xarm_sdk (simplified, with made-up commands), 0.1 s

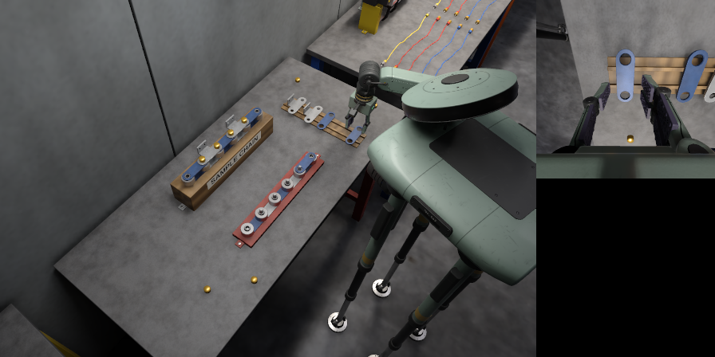R 494 -123 71, 0 0 -100, 95 31 0, 50. Base. Camera -203 782 1259, 47 -33 -81, -58 -82 0
arm.set_servo_cartesian([493.6, -122.5, 70.8, -179.8, 0.1, 108.2])
arm.set_gripper_position(353)
base.move(0.0, 0.0, 0.0)

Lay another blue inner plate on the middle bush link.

arm.set_servo_cartesian([493.6, -122.5, 63.8, -179.7, 0.2, 108.2])
base.move(0.0, 0.1, 0.0)
